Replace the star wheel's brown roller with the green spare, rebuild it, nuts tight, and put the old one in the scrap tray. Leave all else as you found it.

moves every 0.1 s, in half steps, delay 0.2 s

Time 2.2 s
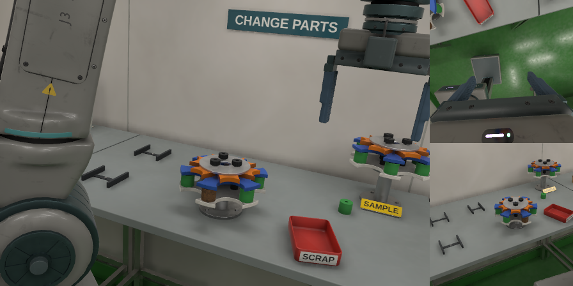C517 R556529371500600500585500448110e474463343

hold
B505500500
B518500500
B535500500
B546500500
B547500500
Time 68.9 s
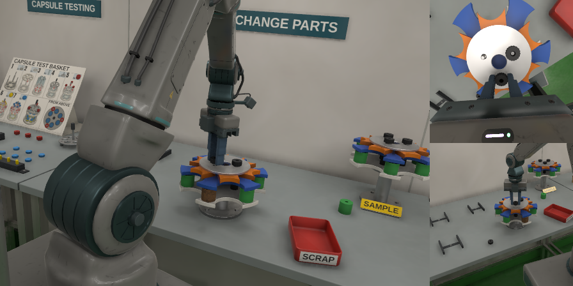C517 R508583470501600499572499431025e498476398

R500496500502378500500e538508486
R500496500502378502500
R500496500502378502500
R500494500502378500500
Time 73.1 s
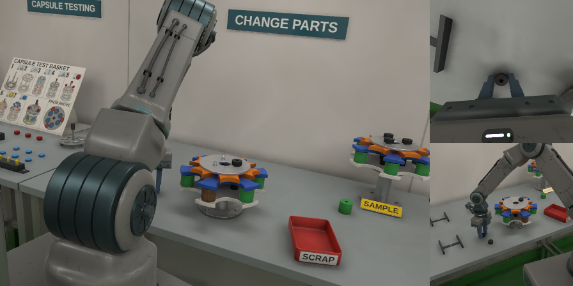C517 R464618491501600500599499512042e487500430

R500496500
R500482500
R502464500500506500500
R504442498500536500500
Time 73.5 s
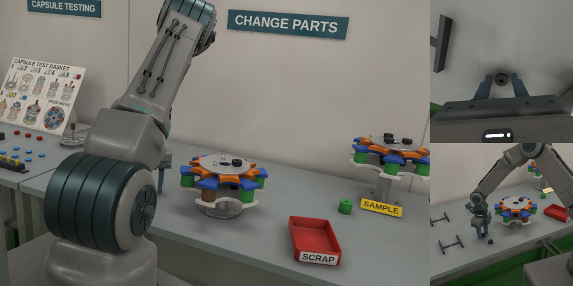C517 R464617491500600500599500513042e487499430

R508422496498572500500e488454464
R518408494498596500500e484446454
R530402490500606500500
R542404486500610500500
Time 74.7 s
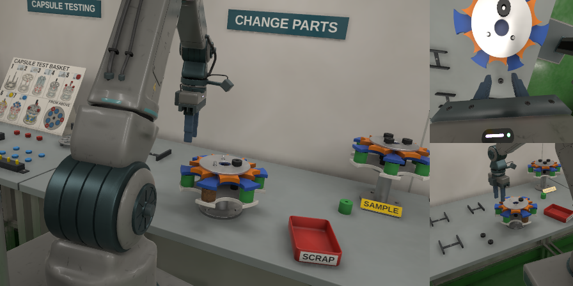C517 R496570480500600500462500408042e481474402

R600500469500610500500e520502494
R590522471500602498500
R574536474498592498500
R544538486498566500500
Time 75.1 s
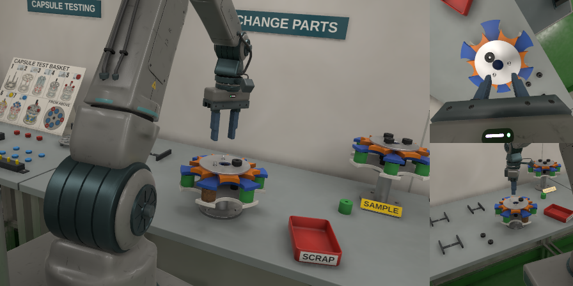C517 R517570473500600500407500463042e484474401

R518532494500542500500
R504518498500520498500
hold
hold
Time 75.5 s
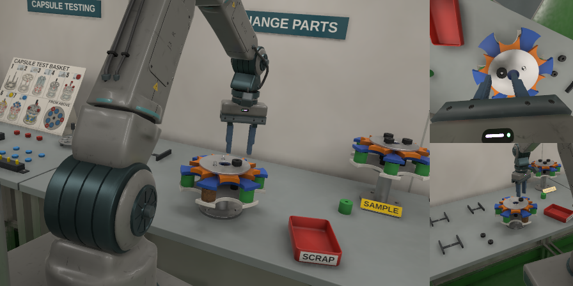C517 R523576471500600500400500498042e485476404

hold
R500514500
R498530500
R498538500
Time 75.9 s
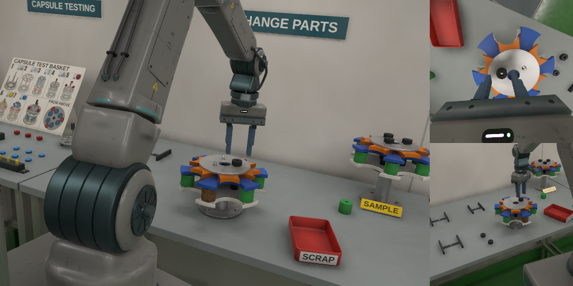C517 R522577472500600500400500498042e485476405

R498534500
R500520500
R500508500502500500460
R500500498502500500460
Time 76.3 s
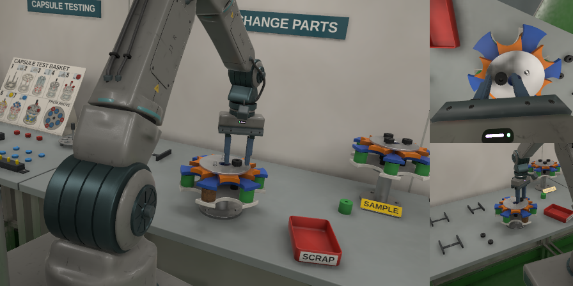C517 R522584472500600499400500498042e486478407

R500498498500500500472
hold
R498498498500492500500
R498498498500450502500
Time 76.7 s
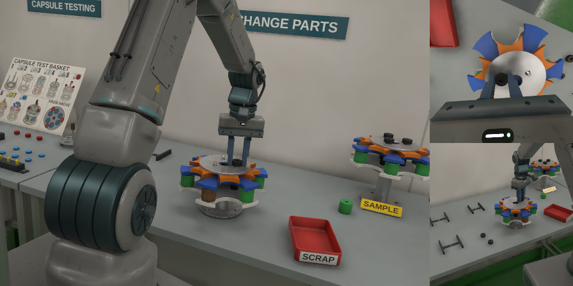C517 R522584472501600500400501498025e486478407

R498498498500404502500
R498498498500382500500
R498498500500376500500
R500498500500376500500
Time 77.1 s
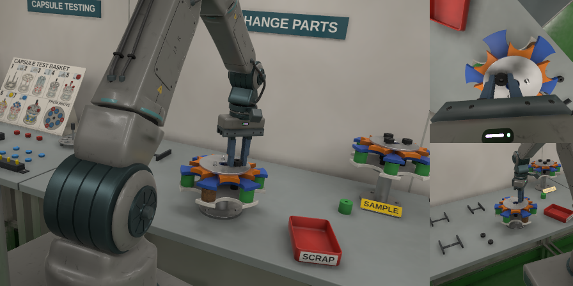C517 R522584472500600500411501454025e488478406

R500498500500376500500e534500484
R500496500500378500500
R500496500500378500500
R498496500500378500500
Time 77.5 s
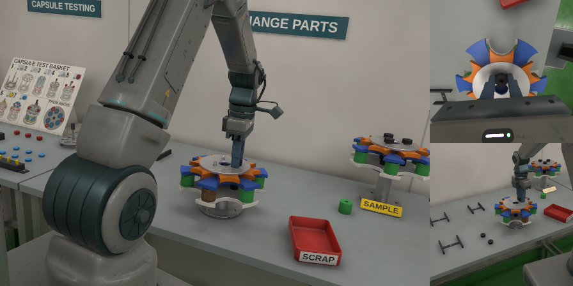C517 R522584472501600500492500400025e496478403

R498496500500378500500
R498496500500378500500
R498494500502378500500
R498494502502378500500
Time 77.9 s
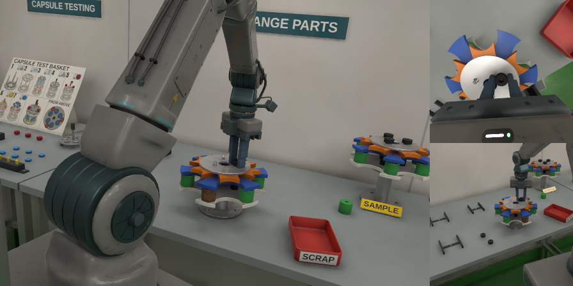C517 R522584471500600500573499431025e502479400

R498494502502376500500e538508484
R498494502502376500500
R498494502502378500500
R498492502502378500500
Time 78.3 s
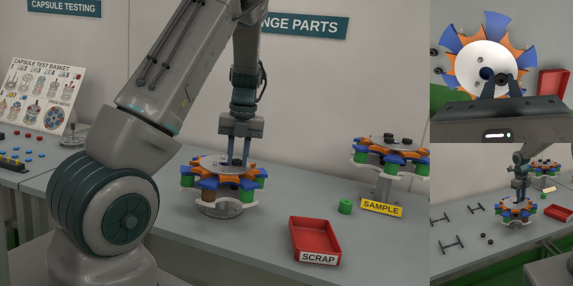C517 R522584471500600499599500514025e509480397

R498492502502378500500
R498492502502378500500
R498492502502378500500
R498490502504378500500e542520480
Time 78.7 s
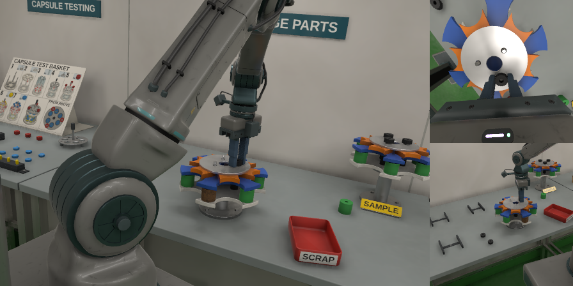C517 R522585471500600499551501586025e516483395

R498490502504378500500e544524480
R498490502504378500500
R498490502504386500500
R498490502502426500500
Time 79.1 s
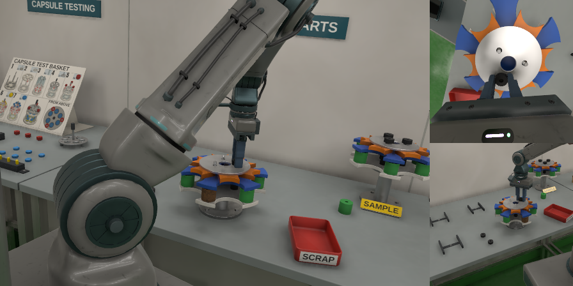C517 R522585471501600499465501594025e525488392

R498490502502472500510
hold
hold
hold
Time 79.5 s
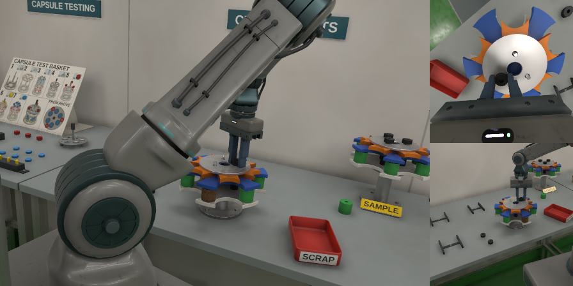C517 R522584472501600500436501577035e528490391

R502502498500508502500
R500502498500550502500
R500502498500596502500
R498502500498618500500
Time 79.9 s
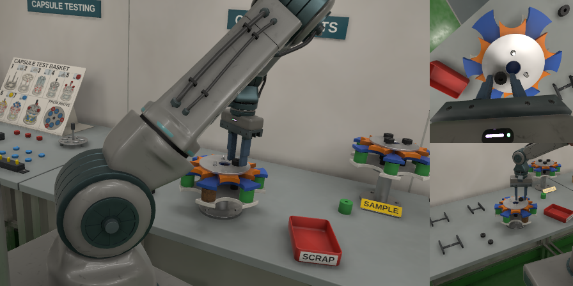C517 R522584472500600500448500586035e527489391

R498500500498622500500e462478514
R500500500498622502500
R502500498500622502500
R500500500500622500500
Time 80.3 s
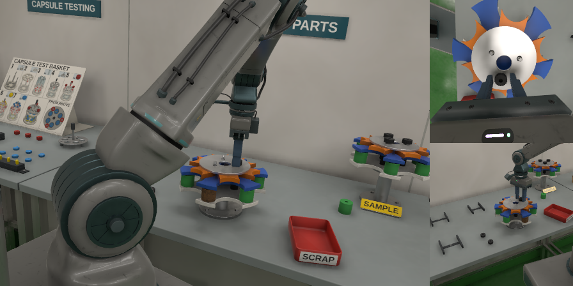C517 R522584472500600500533500594035e519484394

R498500500498622500500
R500502500498622502500
R500502500500622502500
R500500500500622500500
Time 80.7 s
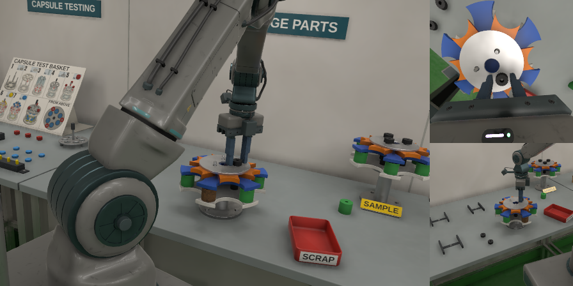C517 R522584472500600500594500533035e510481397

R500500500498622500500e472492512
R500500500498622502500
R502500498498622502500
R500500498500622500500
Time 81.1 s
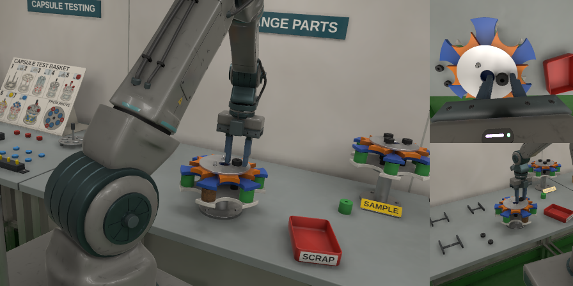C517 R522584472500600500585500447035e504479399

R498500500500622500500
R500500500498622500500
R502500500498622500500e476500512
R500500500500622500500
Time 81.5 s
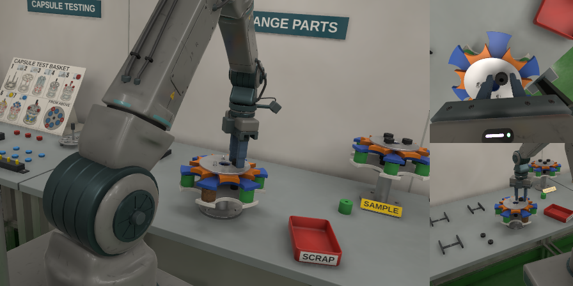C517 R522584472500600500512500401035e497478402

R500500500500622500500
R500500500500622500500
R500502500498622500500
R500502498498622500500
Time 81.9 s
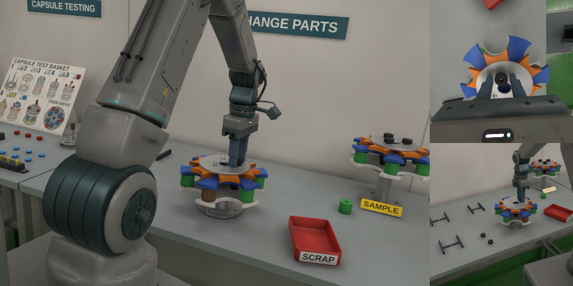C517 R522584472500600500430500429035e491478405

R500500498500614500500
R500500500500572498500
R500500500500528498500
hold
